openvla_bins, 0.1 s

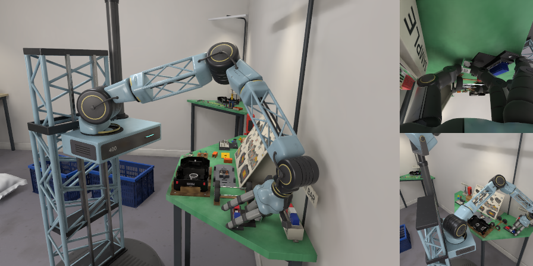R 198 278 930, -22 63 75, -96 0 -28, 13, tips 0 -22 176, 30 111 168, 0 14 177, -30 112 167. Camera 545, 2 -96 -28

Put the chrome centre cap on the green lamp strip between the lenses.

128 127 128 128 128 128 0 128 128 128 128 128 128 128 128 128 128 126 129
